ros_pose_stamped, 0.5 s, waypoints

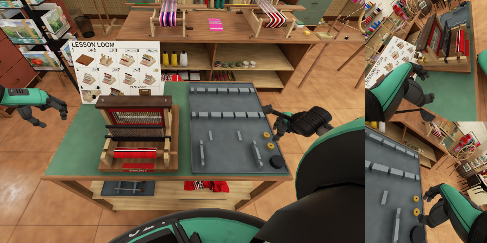R 282 -488 912, 0 1 -100, 65 -76 0, 43, tips 15 18 124, 24 76 125, 6 76 125, -10 40 66, -21 40 60. L 542 256 1007, 0 0 -100, -32 95 0, 44, tips 15 -17 124, 24 -76 125, 6 -77 125, -10 -40 66, -21 -39 60. Base. Head -20 51. Camera 80 -26 1427, 58 -22 -79, -35 -94 1
right_pose: {position: {x: 0.2824, y: -0.4885, z: 0.9120}, orientation: {x: -0.938, y: -0.347, z: 0.000, w: 0.003}}
right_gripper: {position: 0.0426}
right_thumb: {thumb_x: 0.0151, thumb_y: 0.0182, thumb_z: 0.1243}
right_index: {index_x: 0.0236, index_y: 0.0756, index_z: 0.1255}
right_middle: {middle_x: 0.0062, middle_y: 0.0759, middle_z: 0.1254}
right_ring: {ring_x: -0.0099, ring_y: 0.0404, ring_z: 0.0661}
right_little: {little_x: -0.0210, little_y: 0.0395, little_z: 0.0599}
left_pose: {position: {x: 0.5420, y: 0.2560, z: 1.0071}, orientation: {x: -0.163, y: 0.987, z: 0.001, w: 0.000}}
left_gripper: {position: 0.0445}
left_thumb: {thumb_x: 0.0152, thumb_y: -0.0170, thumb_z: 0.1240}
left_index: {index_x: 0.0238, index_y: -0.0762, index_z: 0.1251}
left_middle: {middle_x: 0.0060, middle_y: -0.0768, middle_z: 0.1248}
left_ring: {ring_x: -0.0100, ring_y: -0.0399, ring_z: 0.0657}
left_little: {little_x: -0.0215, little_y: -0.0390, little_z: 0.0600}
base: {forward: 0.0000, left: 0.0000, turn_left: 0.000}
head: {pan: -0.354, tilt: 0.886}

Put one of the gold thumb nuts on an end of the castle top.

right_pose: {position: {x: 0.2741, y: -0.5030, z: 0.8444}, orientation: {x: -0.942, y: -0.337, z: -0.002, w: -0.003}}
right_gripper: {position: 0.0424}
right_thumb: {thumb_x: 0.0152, thumb_y: 0.0196, thumb_z: 0.1243}
right_index: {index_x: 0.0236, index_y: 0.0742, index_z: 0.1255}
right_middle: {middle_x: 0.0062, middle_y: 0.0751, middle_z: 0.1254}
right_ring: {ring_x: -0.0097, ring_y: 0.0404, ring_z: 0.0662}
right_little: {little_x: -0.0208, little_y: 0.0395, little_z: 0.0600}
left_pose: {position: {x: 0.5426, y: 0.2559, z: 1.0071}, orientation: {x: -0.163, y: 0.987, z: 0.001, w: 0.000}}
left_gripper: {position: 0.0448}
left_thumb: {thumb_x: 0.0153, thumb_y: -0.0167, thumb_z: 0.1240}
left_index: {index_x: 0.0237, index_y: -0.0764, index_z: 0.1251}
left_middle: {middle_x: 0.0060, middle_y: -0.0770, middle_z: 0.1248}
left_little: {little_x: -0.0213, little_y: -0.0390, little_z: 0.0602}
base: {forward: 0.0000, left: -0.0001, turn_left: 0.000}
head: {pan: -0.353, tilt: 0.885}
